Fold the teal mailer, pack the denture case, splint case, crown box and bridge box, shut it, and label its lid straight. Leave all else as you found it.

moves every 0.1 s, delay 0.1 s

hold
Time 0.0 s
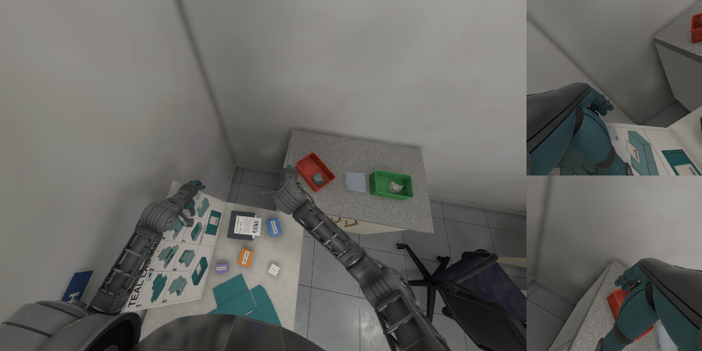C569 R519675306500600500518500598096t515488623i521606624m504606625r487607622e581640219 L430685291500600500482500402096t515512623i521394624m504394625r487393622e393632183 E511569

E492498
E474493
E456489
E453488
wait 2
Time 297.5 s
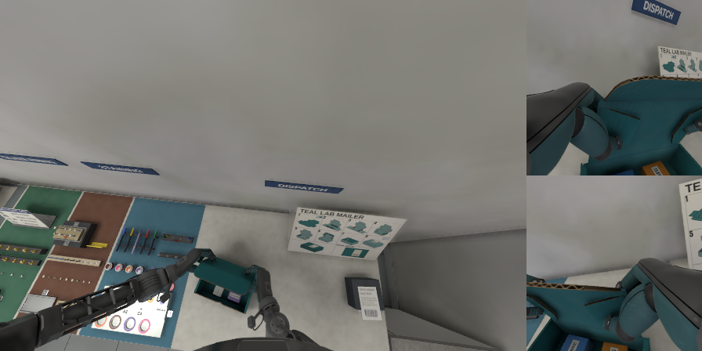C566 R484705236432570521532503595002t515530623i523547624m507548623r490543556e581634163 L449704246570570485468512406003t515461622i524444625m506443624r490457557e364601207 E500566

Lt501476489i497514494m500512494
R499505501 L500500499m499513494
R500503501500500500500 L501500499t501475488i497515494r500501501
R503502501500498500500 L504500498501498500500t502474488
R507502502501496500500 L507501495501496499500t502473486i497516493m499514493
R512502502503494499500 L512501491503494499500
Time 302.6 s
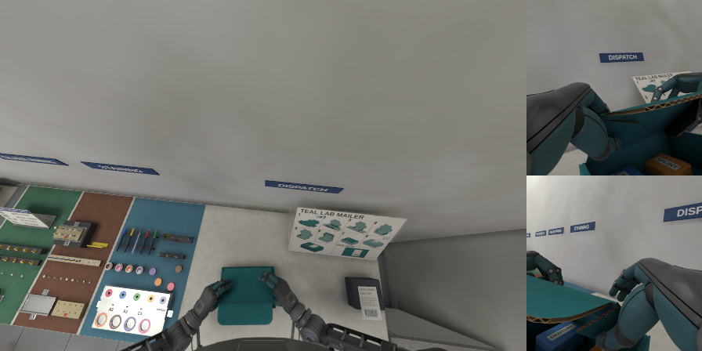C566 R502712225431567528479444580057t515509625i524580625m506581625r490540566e606633185 L466712223568561541482568429002t511462623i519445625m503445624r490457556e385623181 E500566

Rt499502500
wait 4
Lt501469484
Rt500501499
hold
hold
hold
Rt501501500
hold
R501499500
R507494496t501500501
R515489491
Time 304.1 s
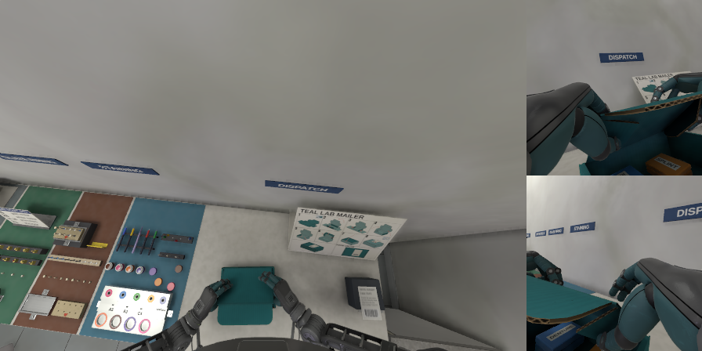C566 R502711225431567528479444580057t515509624i524580625m506581625r490540566e606633186 L466712223568561541482568429002t511462623i519445625m503445624r490457556e385623181 E500566

R520486488
R521485487e519483492 Lt500469484i501518491m502512494
R522482486501501499500e519480490
R522479484502503497500
R515478483504506494500t499504499
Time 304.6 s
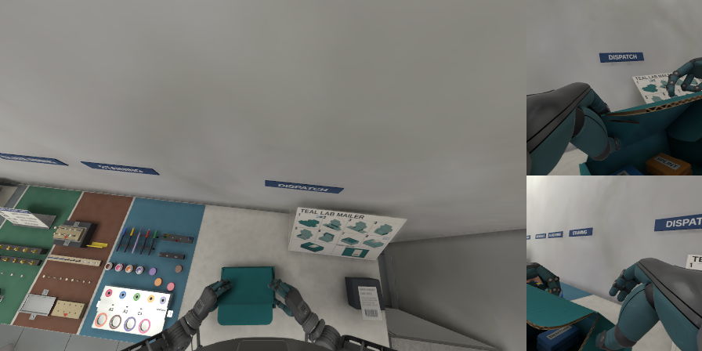C566 R512703219432567529479444580057t516509625i524580625m506581625r490540566e615625182 L466712223568561541482568429002t511462623i519445624m504445624r490457556e385623181 E500566

R507479482506509491500t499505499
R502479481508511489500
R500479482508512489500t500502500
R500480482508512488500
R498481483508512488500
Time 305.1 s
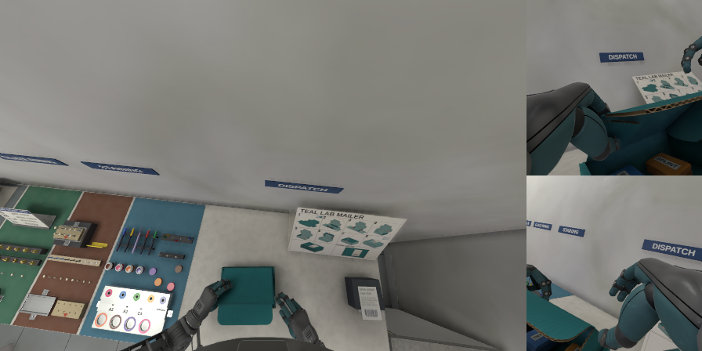C566 R516693210450573547482439577052t515513624i524580625m506581625r490540566e616618171 L466712223568561541482568429002t511462623i519445624m504445624r490457556e385623181 E500566

R493484485508510489500
R483489488506508492500
R470497493504505496500
R458504497
R454508501
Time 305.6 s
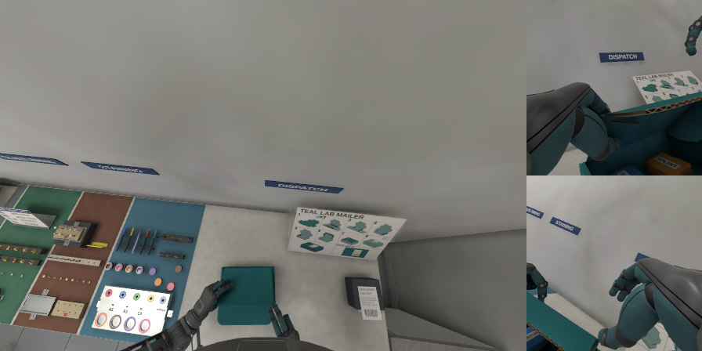C566 R508687205468573560484433573052t515514624i524580625m506581625r490540566e605618159 L466712223568561541482568429002t511462623i519445624m504445624r490457556e385623181 E500566

R455509500e461516490
R457509500e461514492
R461508499
R475504500
hold
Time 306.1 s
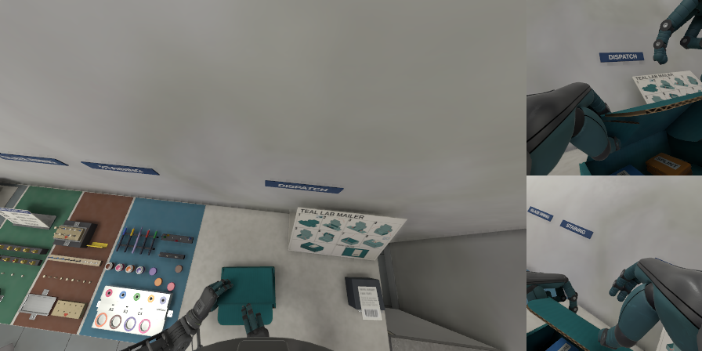C566 R486692205468573561484433572052t515514624i524580625m506581625r490540566e586627155 L466712223568561541482568429002t511462623i519445624m504445624r490457556e385623181 E500566

hold
hold
hold
hold
R499508499500501499500
R498515497500502499500
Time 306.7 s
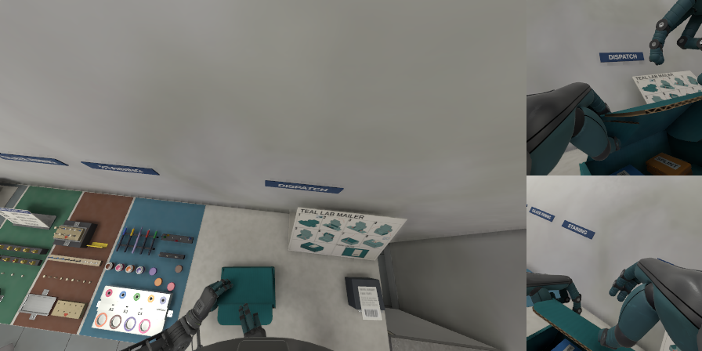C566 R486692205468573560484433573052t515514624i524580625m506581625r490540566e584627155 L466712223568561541482568429002t510462623i519445624m504445624r490457556e385623181 E500566

R498519498500502500500
R499519500t500499500 Lt499469484i501517492m502511495
R500519503 L500502501
R500518506 L500502500501500500500i499514494
R500516509 L500501498502500500500t498468483i495505498m499512495
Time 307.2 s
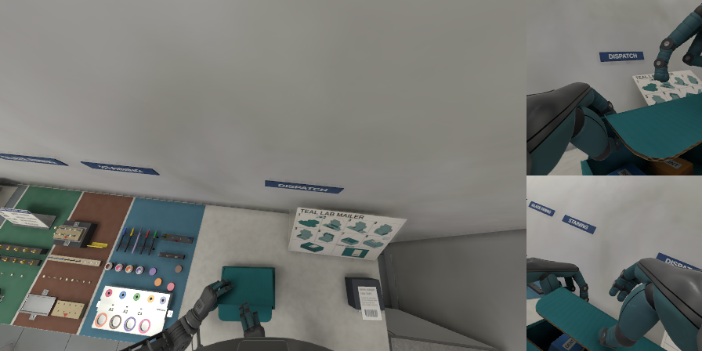C566 R485700204470573561485433573051t516514624i524580625m506581625r490540566e579631157 L466712224568561541482568429002t511463623i527447624m506445624r490457556e385624181 E500566

R500515512 L500501497503501500500
R499512515t499498501 L500501498503501501500t500468483i497510496m498512494
R500510516 Li497512495
R500506511 L500500498501500500500
hold
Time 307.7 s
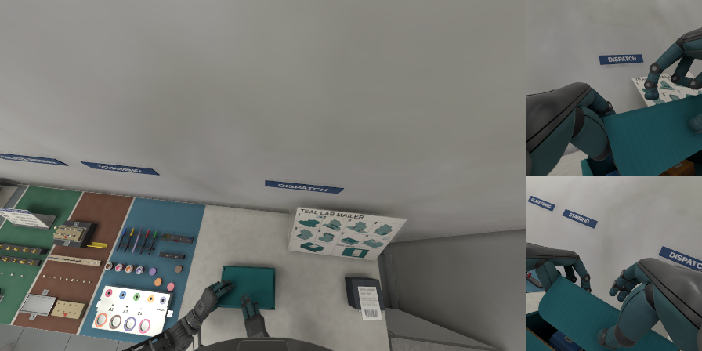C566 R485707210470574561485434573053t515512625i524580625m506581625r490540566e577634161 L466713223568559544482570431002t510462623i524445624m506445624r490457556e387625181 E500566

hold
R500501502 Lt502469484i498513494
Rt499501500
R500504501500501500500 L500502499503500501500
R499508499501503500500 L500504497506500500500t503468484i497512495
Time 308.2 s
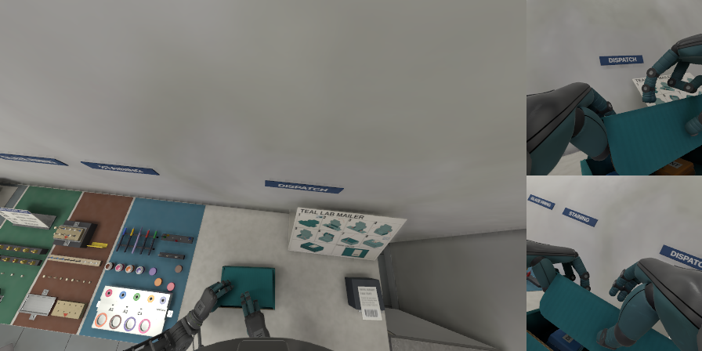C566 R485707211470574560485434573054t516512625i524580625m506581625r490540566e576635162 L466713223568559544483571432002t510462623i524446624m505445624r490457556e387625180 E500566

R499510499501503500500t498502499 L500505496508500500500
R498510499501502500500 L500505496508501500500
R499510500 L500506497507501500500
R499510500500501500500t499502500 L500506497507500500500
R500507500 Lt504468483
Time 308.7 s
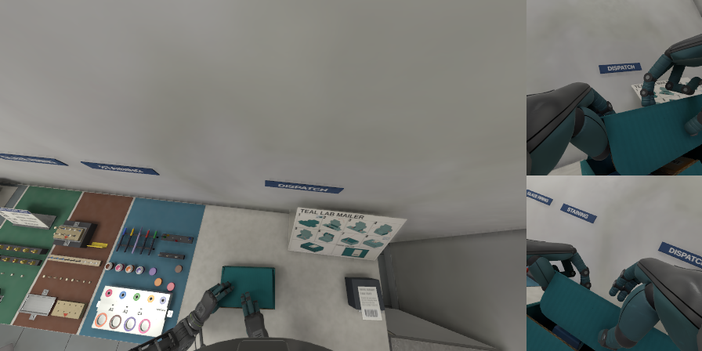C566 R485712210472574562487433574053t514513624i524580625m506581625r490540566e572636163 L466715222568552551484579441002t510462623i524445624m505445624r490457556e393630181 E500566

L501501498
hold
hold
R500501503494500499500t501502500
R499503505488500498500t501502500e506492488 Lt505468483i497513494
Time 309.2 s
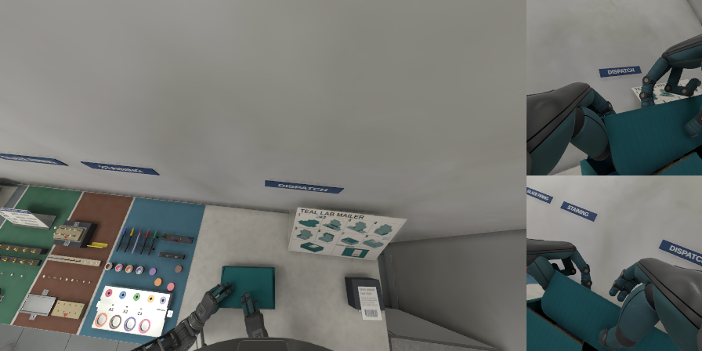C566 R485714210472574561488434574052t514513624i524580625m506581625r490540566e571637163 L466716221568550553484581444002t510462623i524445624m505445624r490457556e395631181 E500566

R499503506484500497500t501502501
R499504505484499497500 Lt504476489i498510496m500509496
R499503505484499497500r500500501 Lt501491497i499503499m500503499
R499503505485500497500 Lt500501500i500499500m500499500
R499502504490500498500 Lt499503500i500497500m500497500
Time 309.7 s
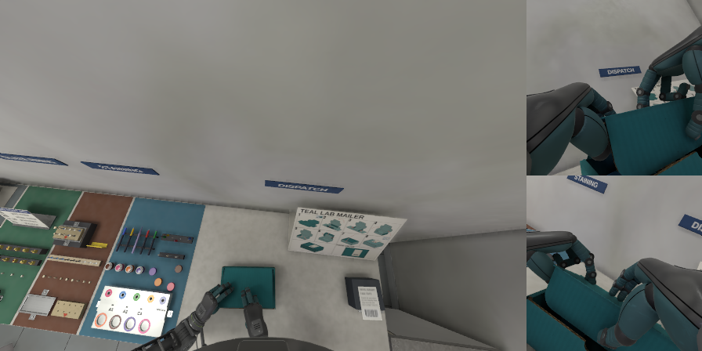C566 R484716211476590538484458590053t515513625i524580625m506581625r490540566e573632157 L466716221568550553484581444004t511464623i524445625m505445624r490457556e395631181 E500566

Lt499504499i500495500m500495500
Rt501503499i500499500 Lt502507500i500491500m500491500r500502504
R500501500t500508499i500496500m500496500r500500498 L498500500t505506501i500492501m501492501r500501505
Rt500507499r500500497 L492499496t507505501i500495501m501496501r500501505
L486498492t506502501m501499501r500501505
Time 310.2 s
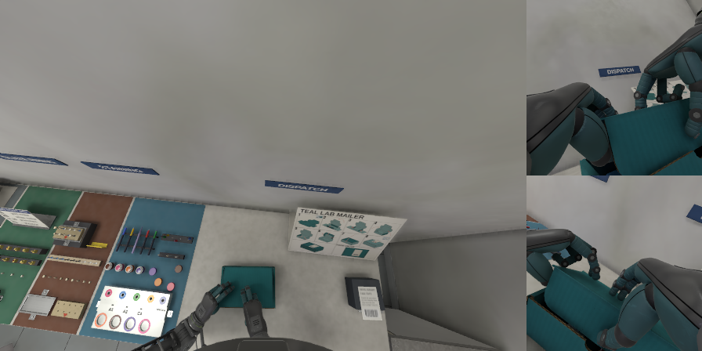C566 R484716212477592532484464592055t515512624i524580625m506582625r490540565e573630155 L466716221568551553483581444023t512473624i524435625m506435625r490458560e395631181 E500566

Rr500500497 L482497489t505500500r500501505
L481497489r500501504
Rr500501498 L478496488t502497500
L473495488t500497500
Rr500501499 L467493487t498498500
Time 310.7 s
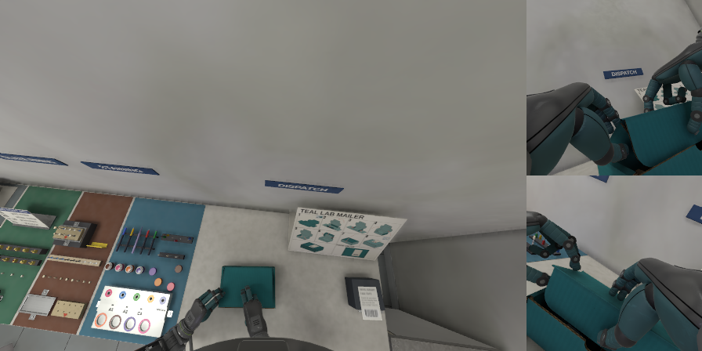C566 R484716212477592533484463592054t515512624i524580625m507582625r490541562e573630155 L456714215568551553483581444024t518474624i524435625m506435625r490459566e391628179 E500566

Rr500500499 L465492488t497499500e486489503
L476495492
Rr500500499 L491498497
hold
Rm500495499r500500499
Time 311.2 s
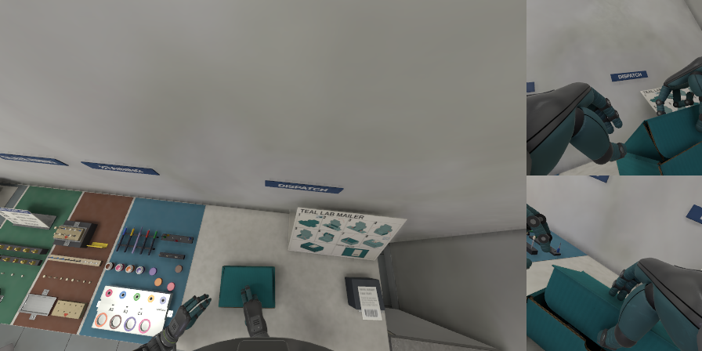C566 R484716212477592533484463592054t515512624i524580625m507582625r490541560e573630155 L445712211568551553483581444023t515472624i524435625m506435625r490459566e386624180 E500566

Rt500505500i500498500m500497500
R500502498498499499500t500502500i500499500m500499500
R500503496496499499500t500499500i500501500m500501500r500500501
R500504494494499498500t500497500i500503500m500503500
R500505493493500497500t499496500i500505500m500505500e498497495
R500506492492500497500t499491500i500512500m500510500r500499503e498498497
